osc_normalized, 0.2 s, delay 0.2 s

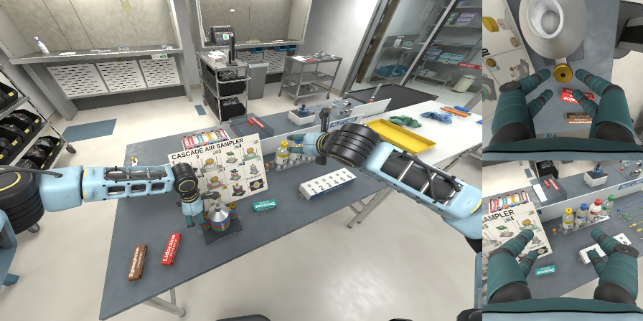R 544 -260 380, 81 -7 -58, -9 -100 0, 83, tips 19 -50 131, 19 49 131, -19 49 131, -19 -49 131. L 459 123 129, 0 0 -100, -100 -10 0, 35, tips 19 26 131, 19 -25 131, -19 -24 131, -19 24 131. Base. Camera 137 -9 697, 73 -7 -68, -10 -100 0

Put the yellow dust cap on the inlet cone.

[0.000, 0.000, 0.000, 0.000, 0.000, 0.000, -0.47, 0.000, 0.000, 0.000, 0.000, 0.000, 0.000, 0.000, 0.000, 0.000, 0.000, 0.000, 0.000, 0.002, 0.000, 0.048, 0.000, 0.000, 0.000, 0.41, 0.000, 0.000, 0.000, 0.000, 0.000, 0.000, 0.000, 0.000, 0.000, 0.000, 0.000, 0.000, 0.000, 0.000, 0.000]
